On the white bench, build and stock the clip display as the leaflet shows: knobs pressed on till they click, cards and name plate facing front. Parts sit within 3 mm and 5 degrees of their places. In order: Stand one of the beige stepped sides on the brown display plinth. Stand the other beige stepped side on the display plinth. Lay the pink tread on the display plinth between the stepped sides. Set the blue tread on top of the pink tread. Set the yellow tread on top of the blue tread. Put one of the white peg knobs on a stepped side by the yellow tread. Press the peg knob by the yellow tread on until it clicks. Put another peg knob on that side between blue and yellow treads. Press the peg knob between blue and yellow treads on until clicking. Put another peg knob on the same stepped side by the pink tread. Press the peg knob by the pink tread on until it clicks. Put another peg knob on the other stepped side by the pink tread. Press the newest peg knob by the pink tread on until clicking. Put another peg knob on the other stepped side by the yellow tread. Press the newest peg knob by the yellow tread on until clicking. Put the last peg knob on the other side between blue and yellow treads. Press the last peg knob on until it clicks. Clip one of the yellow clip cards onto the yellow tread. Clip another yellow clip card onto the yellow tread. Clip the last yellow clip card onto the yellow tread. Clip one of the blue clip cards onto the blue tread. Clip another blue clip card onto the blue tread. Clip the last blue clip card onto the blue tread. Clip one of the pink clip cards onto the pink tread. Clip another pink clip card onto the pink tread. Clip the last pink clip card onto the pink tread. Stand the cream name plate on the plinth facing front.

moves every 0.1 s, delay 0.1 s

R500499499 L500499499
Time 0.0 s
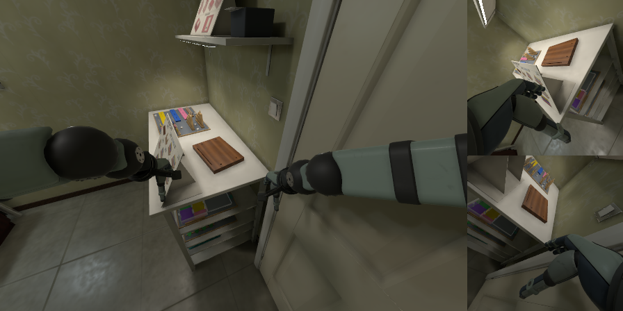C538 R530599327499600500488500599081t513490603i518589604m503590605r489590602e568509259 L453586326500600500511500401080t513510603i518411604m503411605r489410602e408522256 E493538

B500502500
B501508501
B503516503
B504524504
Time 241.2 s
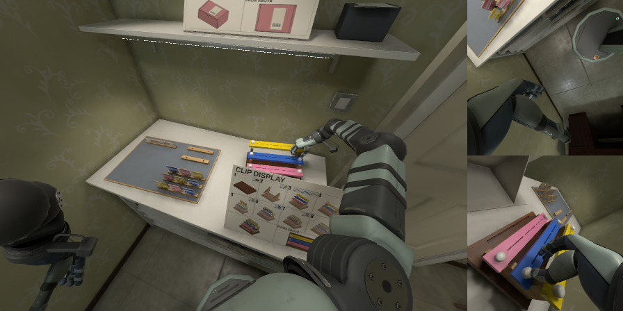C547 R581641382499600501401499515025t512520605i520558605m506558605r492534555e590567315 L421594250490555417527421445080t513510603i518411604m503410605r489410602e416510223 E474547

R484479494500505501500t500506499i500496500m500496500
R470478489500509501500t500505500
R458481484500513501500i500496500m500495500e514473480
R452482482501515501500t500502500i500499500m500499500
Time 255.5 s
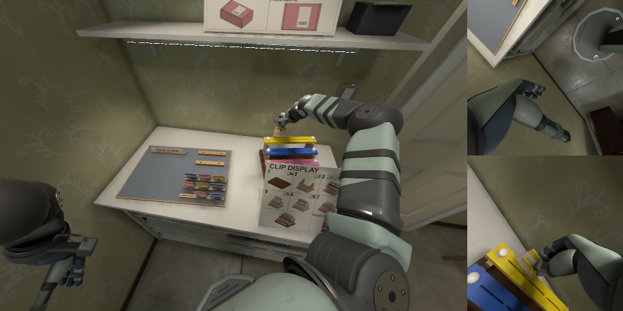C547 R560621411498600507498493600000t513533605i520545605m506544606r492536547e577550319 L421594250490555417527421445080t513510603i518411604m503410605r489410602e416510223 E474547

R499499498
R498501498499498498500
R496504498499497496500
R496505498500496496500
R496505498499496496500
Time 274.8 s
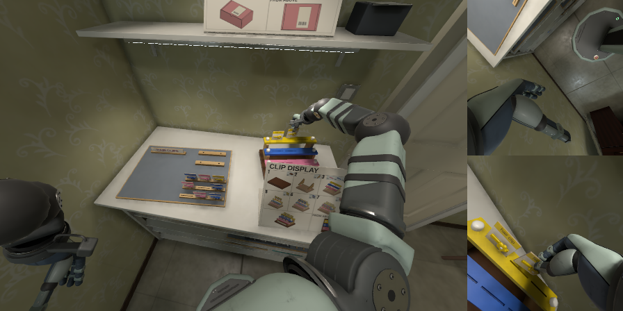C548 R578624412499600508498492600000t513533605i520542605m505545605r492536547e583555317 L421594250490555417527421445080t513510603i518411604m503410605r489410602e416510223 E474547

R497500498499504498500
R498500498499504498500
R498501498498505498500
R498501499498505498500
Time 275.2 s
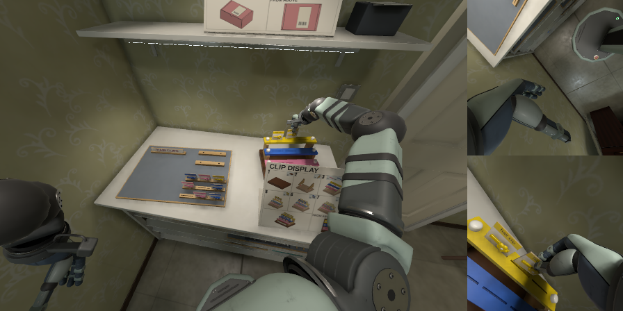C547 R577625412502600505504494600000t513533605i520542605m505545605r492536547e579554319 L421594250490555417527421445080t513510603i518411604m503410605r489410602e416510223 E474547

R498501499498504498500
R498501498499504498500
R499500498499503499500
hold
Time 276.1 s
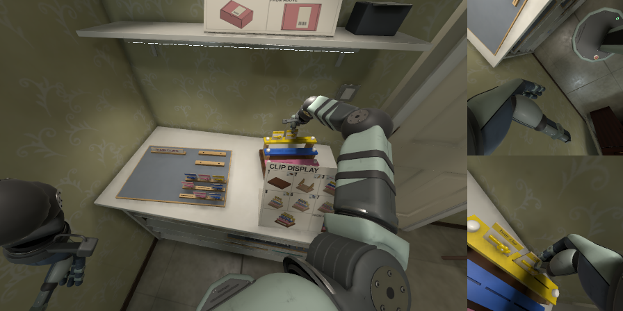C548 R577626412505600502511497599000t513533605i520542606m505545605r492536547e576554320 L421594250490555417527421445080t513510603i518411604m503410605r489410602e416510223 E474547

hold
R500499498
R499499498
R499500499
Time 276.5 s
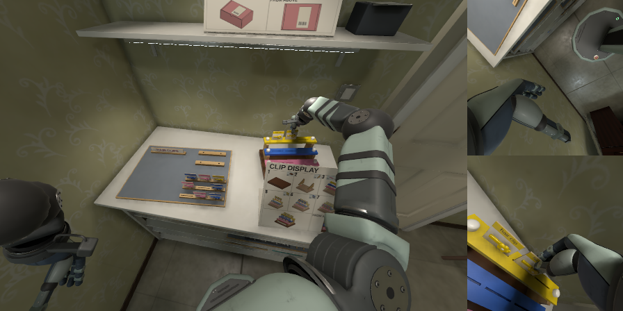C548 R577626412505600503511497599000t513533605i520542606m505545605r492536547e577554320 L421594250490555417527421445080t513510603i518411604m503410605r489410602e416510223 E474547

hold
R498499499
hold
R499500498
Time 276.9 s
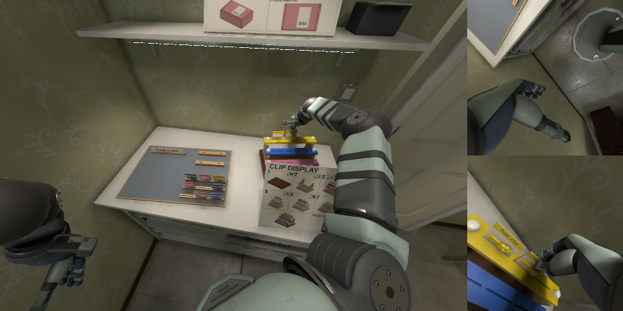C548 R577627413505600503511497599000t513533605i520543606m505545605r492536547e576555320 L421594250490555417527421445080t513510603i518411604m503410605r489410602e416510223 E474547

hold
R500501497501500502500
R501501497501500503500
R503501497501500504500
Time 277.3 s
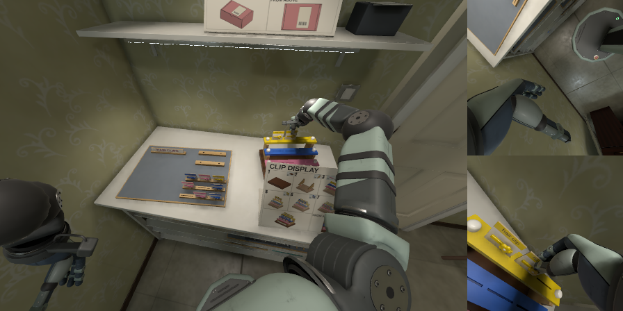C548 R577628412503600503511496599000t513533605i520543606m505545605r492536547e578555320 L421594250490555417527421445080t513510603i518411604m503410605r489410602e416510223 E474547

R503501497501500504500
R502501498501500503500
hold
hold
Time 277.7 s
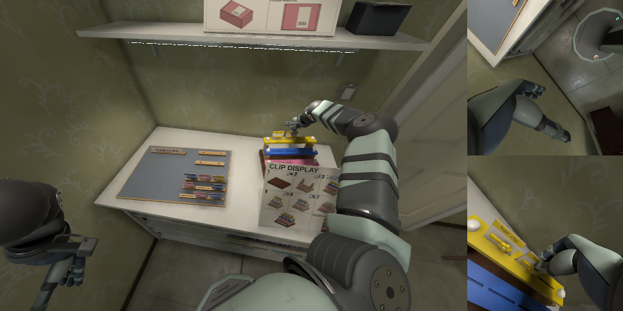C547 R578629412498600504511496599000t513533605i520543606m505545605r492536547e580556319 L421594250490555417527421445080t513510603i518411604m503410605r489410602e416510223 E474547

R499499498
hold
hold
Rt502508497i499498499
Rt501503499i500499500m500499499
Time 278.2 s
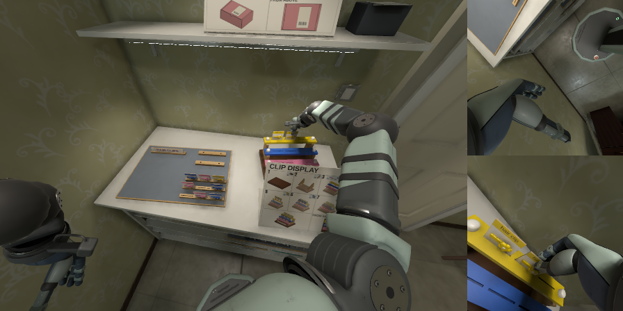C548 R578629412498600504511496599000t513533605i520543606m505545605r492536547e580556319 L421594250490555417527421445080t513510603i518411604m503410605r489410602e416510223 E474547

Rt500499500i500501500m500501500
hold
Ri500502500m500501500
Rt501500500i500503501m500502500
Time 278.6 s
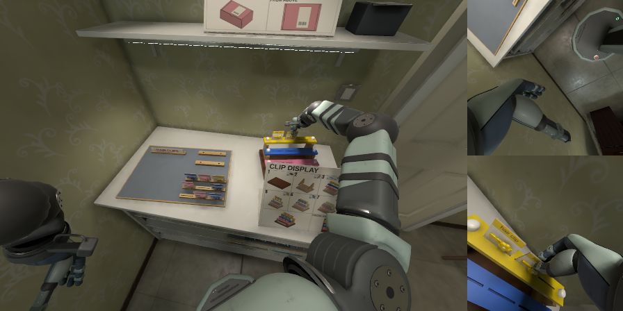C548 R578629412498600504512496599001t512531605i519542606m505546605r492536547e580556319 L421594250490555417527421445080t513510603i518411604m503410605r489410602e416510223 E474547

Rt500498500i500505501m500504500
Rt500494499i501511500m500507500r500499502
Rt500494499i500511499m500507501r500499504
Rt500496499i500508499m500504501r500498505
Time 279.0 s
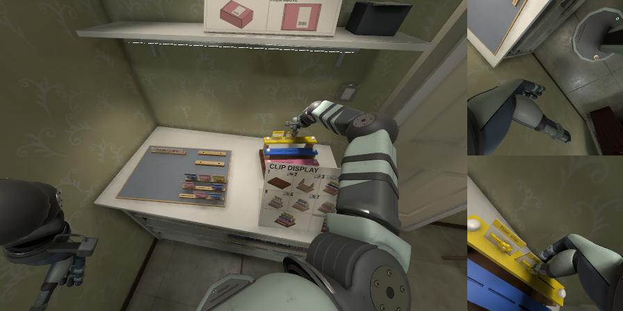C548 R578629412498600504512496599009t512528605i520548607m505551605r492535548e580556319 L421594250490555417527421445080t513510603i518411604m503410605r489410602e416510223 E474547

Rt500499500i500503500r500499505
Rm500499500r500499504
Ri500499500r500500503
hold
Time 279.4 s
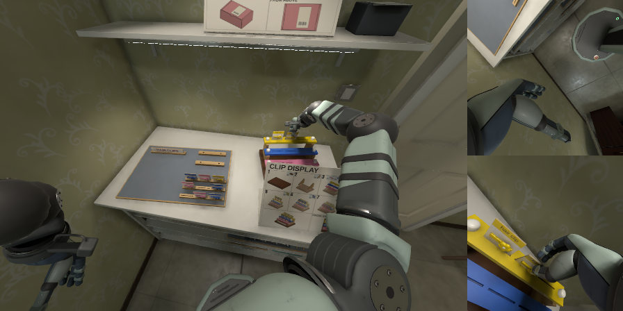C548 R578629412498600504511496599015t512525605i520553606m505553605r492533554e580556319 L421594250490555417527421445080t513510603i518411604m503410605r489410602e416510223 E474547

hold
Rr500500501
hold
R499498500
R499498501
R499499501
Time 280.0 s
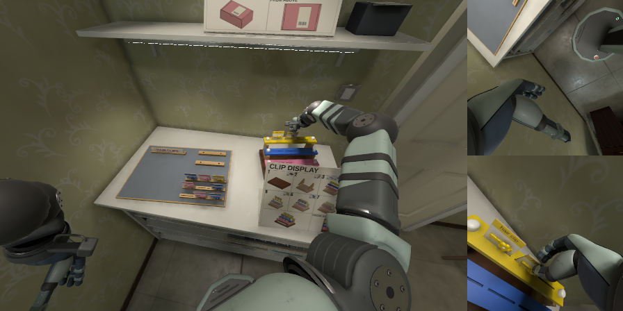C547 R578628413498600505512496599015t512525605i520553606m505553605r492534556e579557320 L421594250490555417527421445080t513510603i518411604m503410605r489410602e416510223 E474547

R500499501
hold
R499499499
R499499498
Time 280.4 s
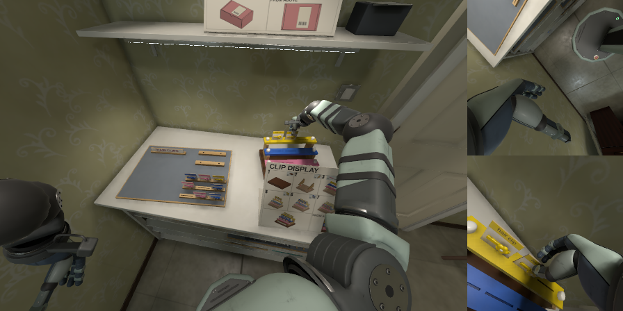C548 R578629414498600504512496599015t512525605i520553606m505553605r492534556e578557320 L421594250490555417527421445080t513510603i518411604m503410605r489410602e416510223 E474547

hold
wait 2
R500499499
R500499500
R499498500
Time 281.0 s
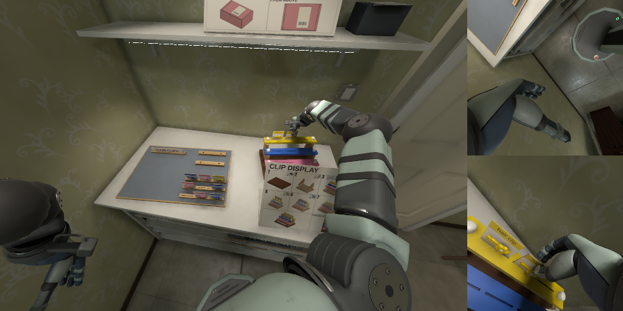C547 R578629414498600504512496599015t512525605i520553606m505553605r492534556e578557320 L421594250490555417527421445080t513510603i518411604m503410605r489410602e416510223 E474547

hold
hold
hold
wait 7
R499499499
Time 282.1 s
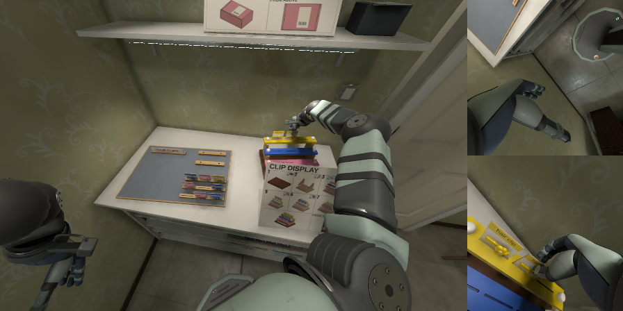C548 R578629414498600504512496599015t512525605i520553606m505553605r492534556e578557320 L421594250490555417527421445080t513510603i518411604m503410605r489410602e416510223 E474547

hold
hold
R500498499
hold
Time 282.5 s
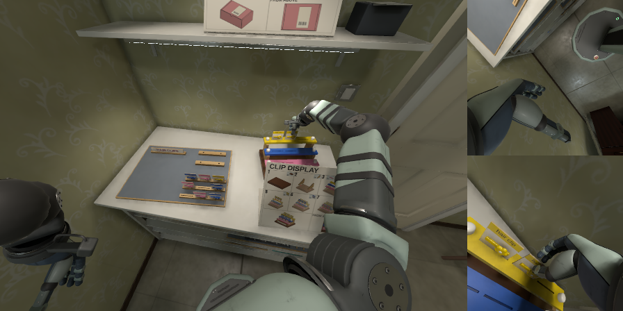C548 R578629414498600504512496599015t512525605i520553606m505553605r492534556e577558321 L421594250490555417527421445080t513510603i518411604m503410605r489410602e416510223 E474547

hold
hold
R501502494500501499500
R502502490
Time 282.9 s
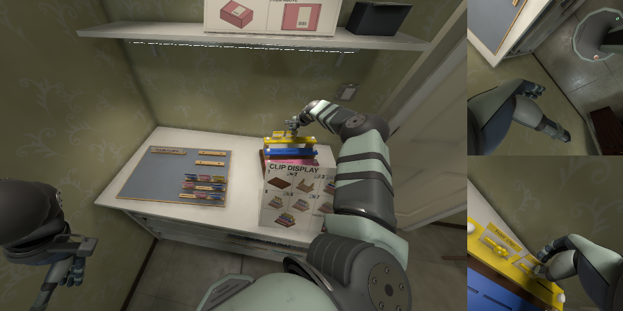C548 R578629414499600504512496599015t512525605i520553606m505553605r492534556e578558320 L421594250490555417527421445080t513510603i518411604m503410605r489410602e416510223 E474547

R501492492499500499500
R498481495
R487479492500500500500
R474483486501500500500e504487494
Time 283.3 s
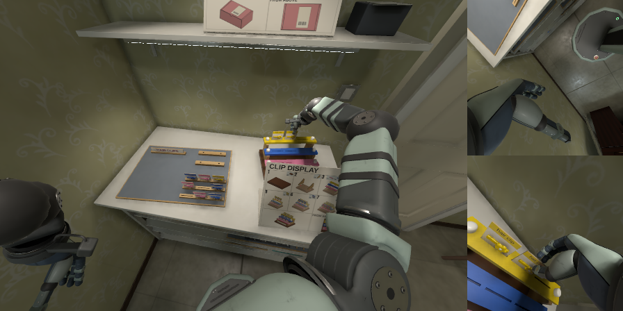C548 R576624411499600504512497599015t512525605i520553606m505553605r492534556e579553318 L421594250490555417527421445080t513510603i518411604m503410605r489410602e416510223 E474547

R462491480
R455497475501500500500
R452499474502499500500
R451500475
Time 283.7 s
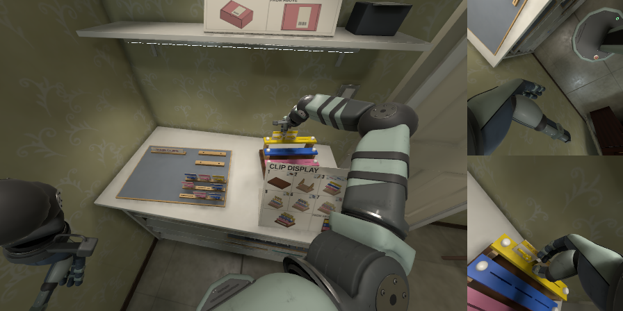C547 R558622402500600506512494599015t512525605i520553606m505553605r492534556e580547316 L421594250490555417527421445080t513510603i518411604m503410605r489410602e416510223 E474547

R451502474501500500500
R451504474501500500500
R451506475501499500500
R452508475501499500500e473498510
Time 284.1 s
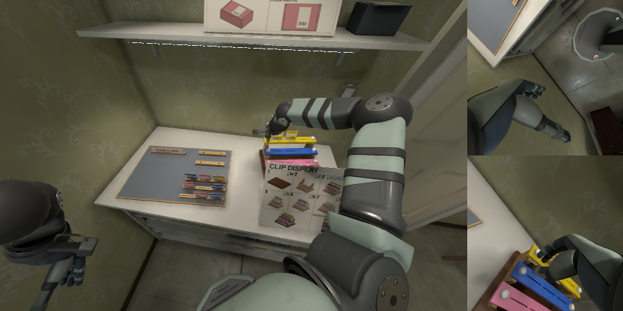C547 R536624391500600507511493599015t512525605i520553606m505553605r492534556e572543318 L421595250490555417527421445080t513510603i518411604m503410605r489410602e416510223 E474547

R453511475501499500500e469500511
R453514475e463501511
R453516475501500500500e459504511
R454519475502500500500
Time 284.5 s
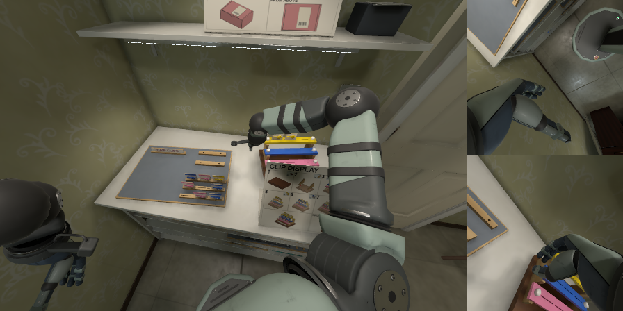C547 R515630381500600509511491599015t512525605i520553606m505553605r492534556e557543322 L421595250490555417527421445080t513510603i518411604m503410605r489410602e416510223 E474547

R455520476
R455522477501499500500
R456522477501499500500
R457522476501499500500
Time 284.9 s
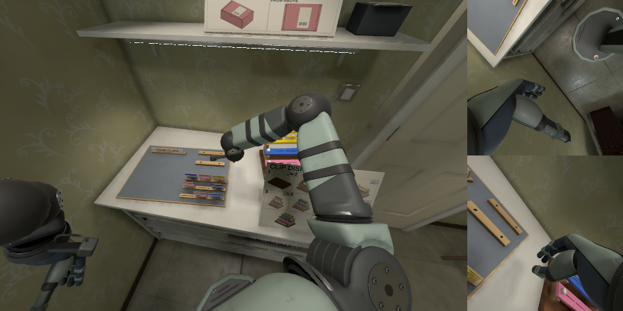C547 R496640371500599510510490599015t512525605i520553606m505553605r492534556e537548325 L422595250490555417527421445080t513510603i518411604m503410605r489410602e416510223 E474547

R459521478
R464521481501500500500
R480520488501500500500
R493519495
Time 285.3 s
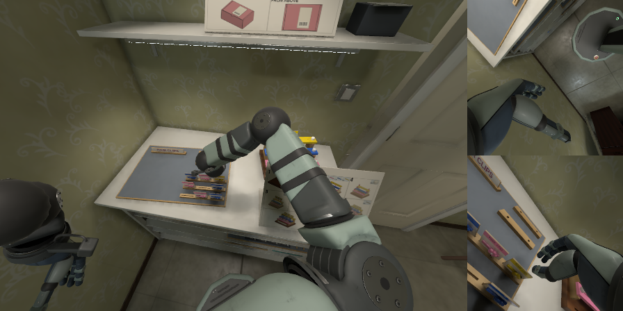C547 R481650363501599512509488599015t512525605i520553606m505553605r492534556e521557323 L422595250490555417527421445080t513510603i518411604m503410605r489410602e417510223 E474547

R501511499
hold
hold
hold
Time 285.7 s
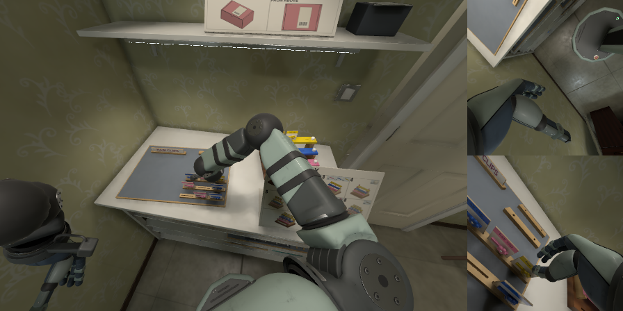C547 R481653363501599512509488599015t512525605i520553606m505553605r492534556e519559323 L422595250490555417527421445080t513510603i518411604m503410605r489410602e416510223 E474547

hold
hold
R501500500
R502500501
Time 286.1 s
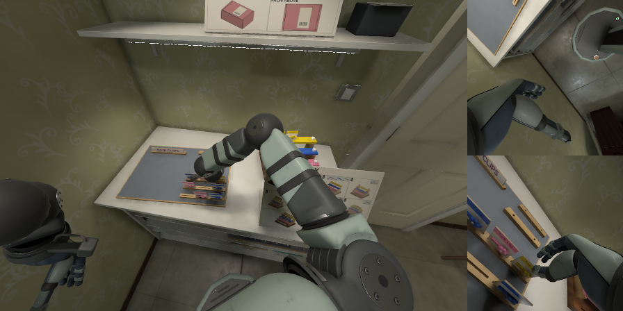C547 R481653363501599512509488599015t512525605i520553606m505553605r492534556e520559323 L422595250490555417527421445080t513510603i518411604m503410605r489410602e417510223 E474547

R503500500
hold
hold
hold
R500507499e501509502
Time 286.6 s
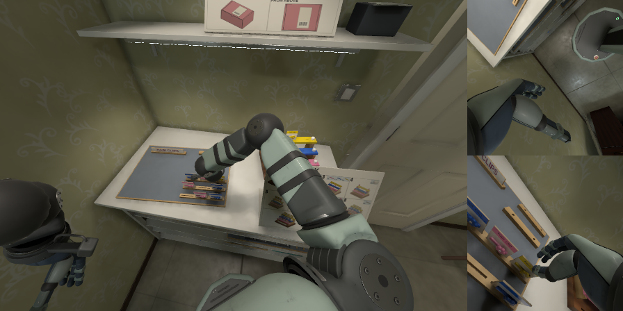C547 R481653364501599512509488599015t512525605i520553606m505553605r492534556e520559323 L422595250490555417527421445080t513510603i518411604m503410605r489410602e417510223 E474547

R500514499
R501515499
R501512499501500501500
R501507499
